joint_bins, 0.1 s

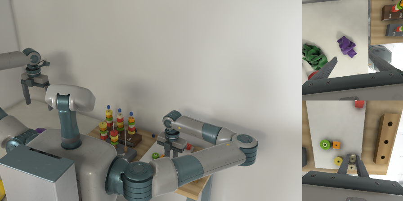R joints 90 45 -92 123 -92 88 -93, 500 -200 30, 0 0 -100, -16 -99 0, 27. L joints -8 116 16 112 117 -86 27, 446 495 229, 0 0 -100, 0 -100 0, 128. Torso joints 610. Base. Camera -693 -616 1090, 80 35 -49, 40 -91 1

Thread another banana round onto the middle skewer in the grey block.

136 124 131 126 137 132 131 49 128 128 128 128 128 128 128 255 128 128 128 128
